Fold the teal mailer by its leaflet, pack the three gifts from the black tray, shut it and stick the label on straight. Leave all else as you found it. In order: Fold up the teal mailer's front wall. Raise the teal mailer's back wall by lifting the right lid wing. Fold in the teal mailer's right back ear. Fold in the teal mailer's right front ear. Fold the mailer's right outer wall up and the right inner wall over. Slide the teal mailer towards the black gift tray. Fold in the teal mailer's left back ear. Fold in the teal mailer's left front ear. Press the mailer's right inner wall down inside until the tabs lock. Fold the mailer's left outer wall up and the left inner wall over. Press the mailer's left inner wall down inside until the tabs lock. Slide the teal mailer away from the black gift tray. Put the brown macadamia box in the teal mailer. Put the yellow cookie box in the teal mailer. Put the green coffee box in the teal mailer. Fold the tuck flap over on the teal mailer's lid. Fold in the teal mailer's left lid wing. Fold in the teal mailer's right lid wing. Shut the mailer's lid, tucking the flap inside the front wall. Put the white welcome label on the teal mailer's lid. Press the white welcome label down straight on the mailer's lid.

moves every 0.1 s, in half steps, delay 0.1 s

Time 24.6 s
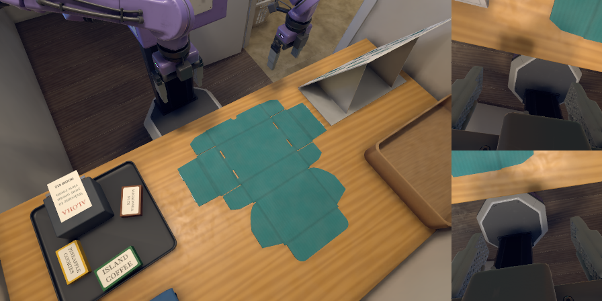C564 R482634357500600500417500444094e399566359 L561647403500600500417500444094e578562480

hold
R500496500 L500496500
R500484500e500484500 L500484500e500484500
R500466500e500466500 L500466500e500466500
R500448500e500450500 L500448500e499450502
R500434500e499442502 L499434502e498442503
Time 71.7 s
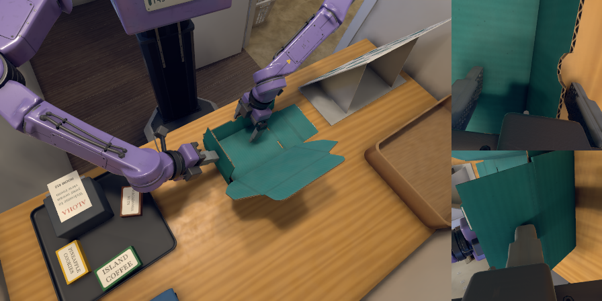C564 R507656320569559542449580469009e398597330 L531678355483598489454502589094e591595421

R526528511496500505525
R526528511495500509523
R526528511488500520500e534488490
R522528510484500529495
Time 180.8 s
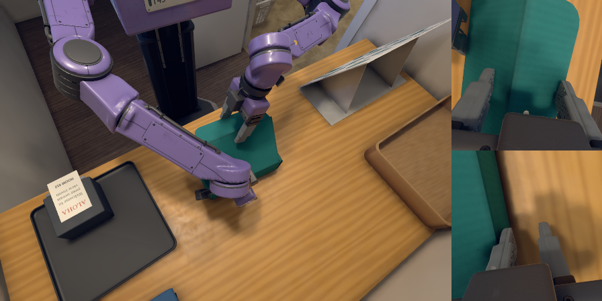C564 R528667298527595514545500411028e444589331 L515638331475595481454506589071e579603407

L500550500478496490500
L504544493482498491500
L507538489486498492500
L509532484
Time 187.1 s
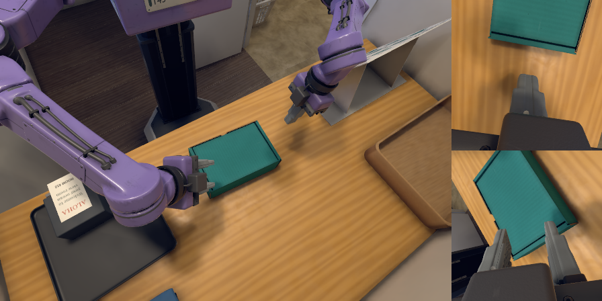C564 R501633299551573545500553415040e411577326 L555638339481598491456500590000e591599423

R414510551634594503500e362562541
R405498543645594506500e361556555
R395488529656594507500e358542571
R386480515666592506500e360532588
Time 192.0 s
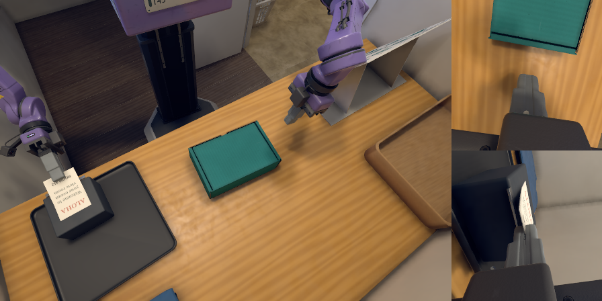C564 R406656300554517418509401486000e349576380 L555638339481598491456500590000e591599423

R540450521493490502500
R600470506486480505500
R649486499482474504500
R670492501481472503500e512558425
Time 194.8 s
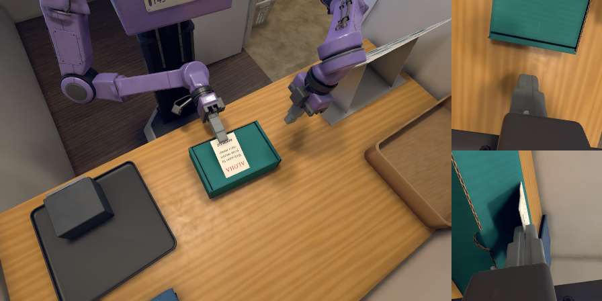C564 R512655330543524413511403478000e405650373 L555638339481598491456500590000e591599423

hold
hold
R500502500 L483508487
L460518471
R498506499 L430530446e459516439
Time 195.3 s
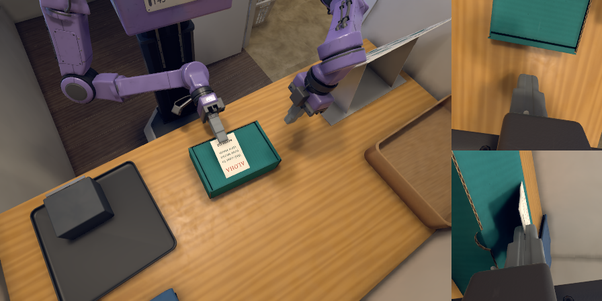C564 R512655330543524413511403478000e405650373 L555638339481598491455500590000e591599422

R498506499 L407540429e441520420
R496506501 L392546419e425524411
R498504501 L384550415e414522410
L384550415e406516412
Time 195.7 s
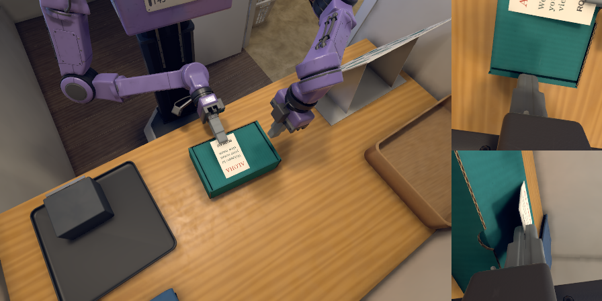C564 R512656330543524413511403478000e405650373 L542644329481598491456499590000e583602411

R500502500 L390550418e401516421
L414548435
L443548458
L472548480
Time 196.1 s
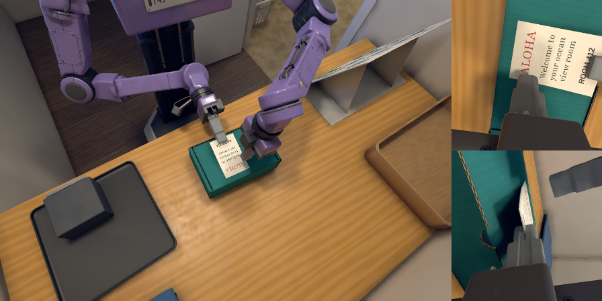C564 R512657330543524413511403478000e405650373 L524652316481598492456499590000e568605398

L489544493
L499538498
L498528499
L498518499
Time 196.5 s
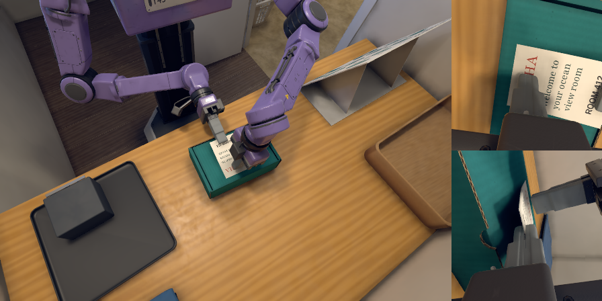C564 R512657331543524413511403478000e405650373 L521659313481598491456500590000e563607396

R500500500500500500514 L500508500
R499498502
R500498500
hold
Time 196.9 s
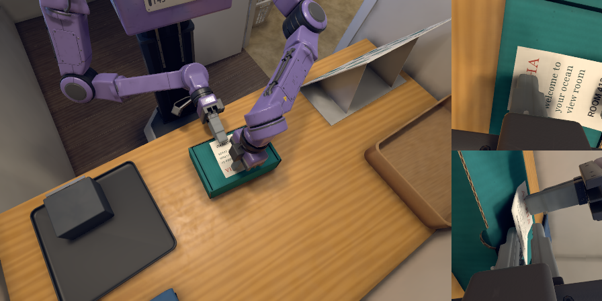C564 R512657331543524413511403478014e405650373 L521661313482598491456500590000e563607396

R500500500
R495498509
R487494519500502500500
R465484530500510500500
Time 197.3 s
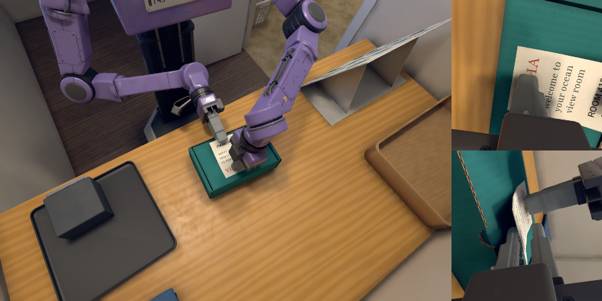C564 R512656331543524413511403478014e405651373 L521661313481598491456500590000e563607396

R441470536500524500500 L500504500
R407452529500544500500 L499494504e501504502
R383440518500560500526 L495486509e507502506
R381440509500562500500 L487484525e515506512
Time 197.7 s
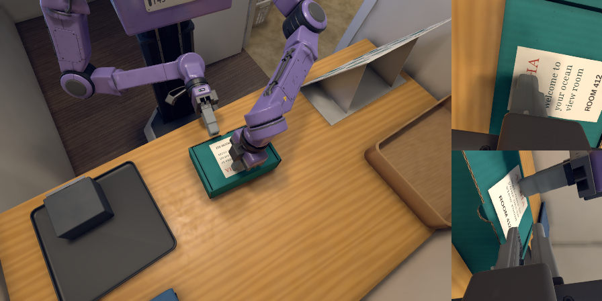C564 R504652336534524409508403477014e402652380 L521661313482598491456500590000e563608396

R398450508500554500500 L481490540
R434468505500536500500 L481504538
L489516526
L495518509
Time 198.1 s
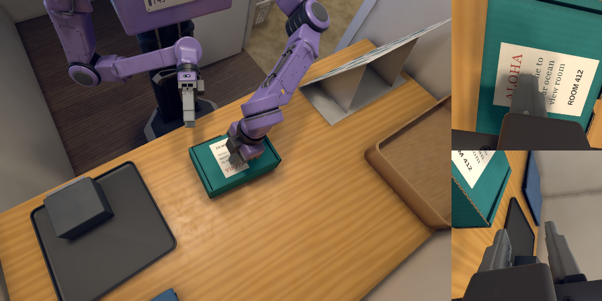C564 R487644338506525403501403475040e403655393 L518659318482598490455500590000e566609398

L499516502
hold
L500504500
L497496503
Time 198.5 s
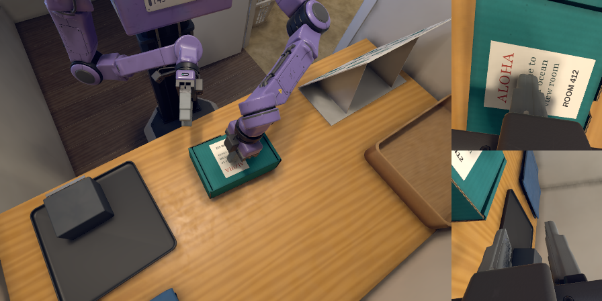C564 R486643338502525403500403475040e404655394 L518661319482598490455500590000e567609399

L495486509
R500500500 L486484527e514500510
L479488540e520506518
L481504538
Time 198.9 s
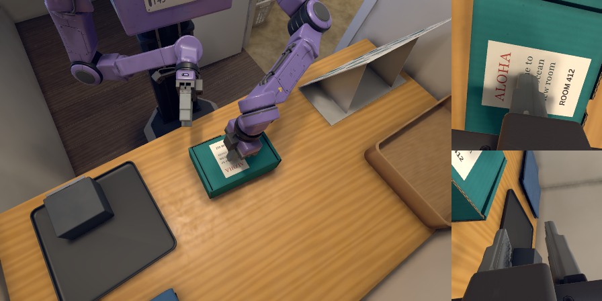C564 R486643337502525403500403475040e404655394 L517660321482598491456500590000e568609400

L487516524
L495518509
L499516504
L499508502
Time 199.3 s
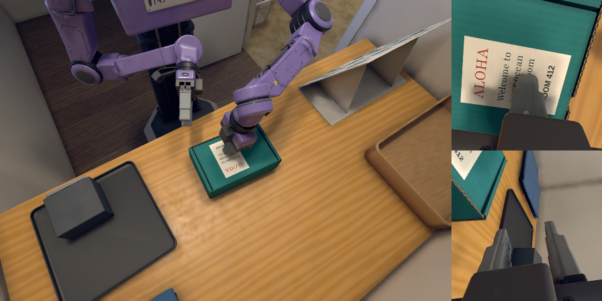C564 R485643338502525403500403475040e404655394 L514661325482598491455500590000e570611402

L499504502
L498496506
L495486511
L486484527
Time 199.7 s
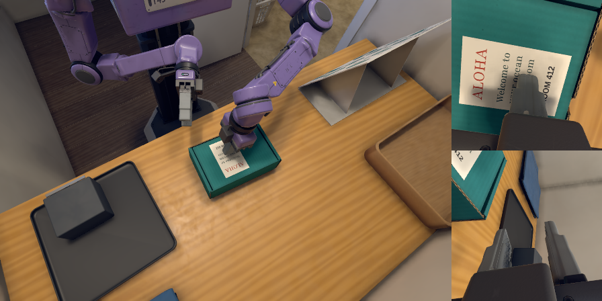C564 R485643338502525403500403475040e404655394 L514661326482598490456500590000e570611402

L479488540e515502514
L479504538
L487516524
L495518509
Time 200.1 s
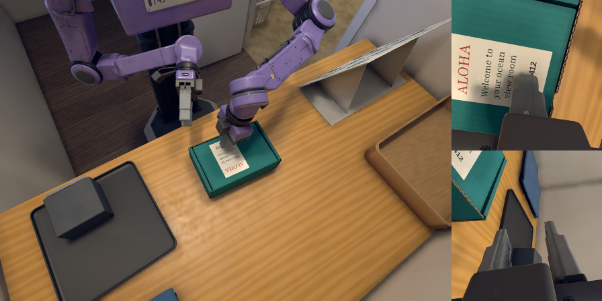C564 R485643338502525403500403475040e404655394 L512659331481598491456500590000e572610404

L499514502
L500508500
hold
hold
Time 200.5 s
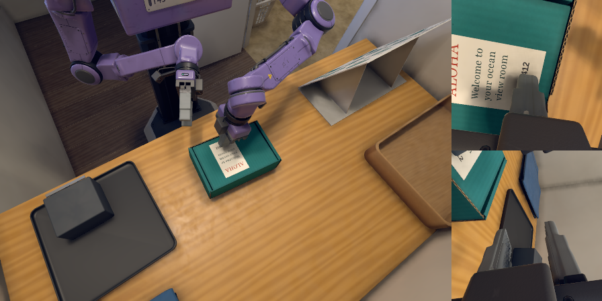C564 R485643338502525403500403475040e404655394 L511661332481598491456500590000e572611404

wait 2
L500480500
L506454502e509482498
L530424510500498500500e528468510
L564412524502494501500e550458528
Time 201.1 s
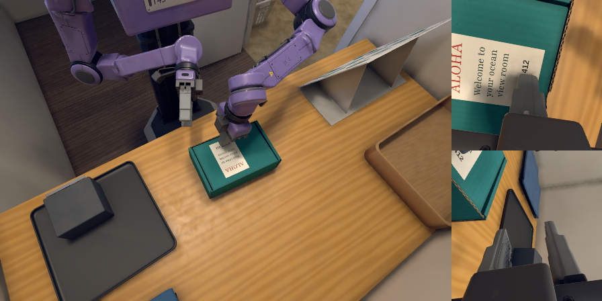C564 R485644337502525403500403475040e404655394 L512658332481598491456500590000e573610404

L602422538502490501500e570458554
L626438549504488501540e578462573
L641452553504486501500e577470589
L644460556504486501500e571472596
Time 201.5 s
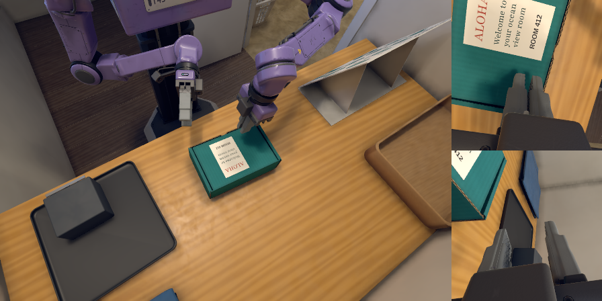C564 R485643337502525403500403475040e404655394 L527645338482598490451499587022e582604411

L646460556504486501500e563474598
L642462555504486501500e553470593
L624468548504488501500e540478581
L598474537502490501500
